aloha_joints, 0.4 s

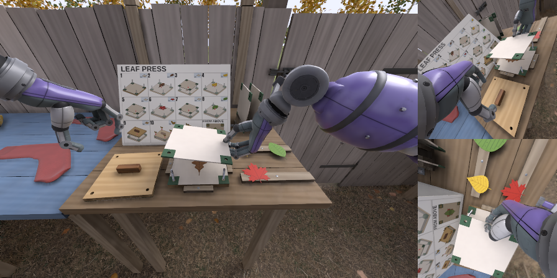R joints 119 47 -69 109 -84 75 -10, 546 -43 102, 31 89 -35, -11 -33 -94, 0, tips 20 58 115, 22 67 125, 4 66 126, -13 66 121. L joints 118 73 -52 118 95 -82 12, 472 247 152, 0 0 -100, -83 56 0, 42, tips 15 -8 117, 15 -86 119, 6 -44 74, -10 -40 66. Torso joints 276. Base. Head 0 35. Camera 213 0 335, 82 0 -57, 0 -100 0
[2.058, 1.281, -0.903, 2.067, 1.666, -1.427, 0.211, 0.44, 0.015, -0.008, 0.117, 0.015, -0.086, 0.119, 0.006, -0.044, 0.074, -0.010, -0.040, 0.066, 2.070, 0.822, -1.200, 1.899, -1.470, 1.301, -0.177, 0.00, 0.020, 0.058, 0.115, 0.022, 0.067, 0.125, 0.004, 0.066, 0.126, -0.013, 0.066, 0.121, 0.276, 0.000, 0.000, 0.000, -0.001, 0.611]

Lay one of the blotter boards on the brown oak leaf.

[2.058, 1.281, -0.903, 2.068, 1.666, -1.428, 0.211, 0.44, 0.015, -0.008, 0.117, 0.015, -0.086, 0.119, 0.006, -0.044, 0.074, -0.010, -0.040, 0.066, 2.095, 0.771, -1.267, 1.921, -1.601, 1.355, -0.139, 0.00, 0.024, 0.079, 0.098, 0.021, 0.047, 0.118, 0.004, 0.063, 0.125, -0.013, 0.062, 0.120, 0.276, 0.000, 0.000, 0.000, 0.000, 0.611]
